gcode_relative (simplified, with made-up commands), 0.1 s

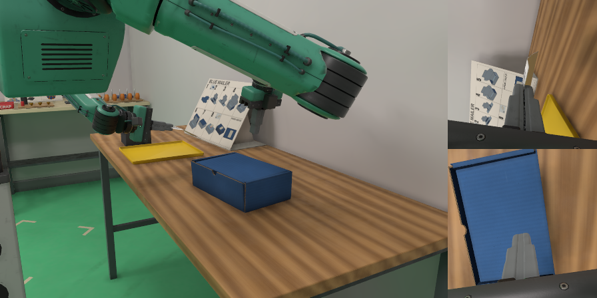R 549 -24 184, -2 26 -97, 100 4 -1, 0. L 436 293 151, 98 -4 -20, -20 1 -98, 0. Base. Camera -101 -846 392, 54 81 -25, 83 -55 0

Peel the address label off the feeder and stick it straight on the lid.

T2 G91 G1 X2.6 Y-23.3 Z0.3 A0.0 B0.0 C0.4 S0.0
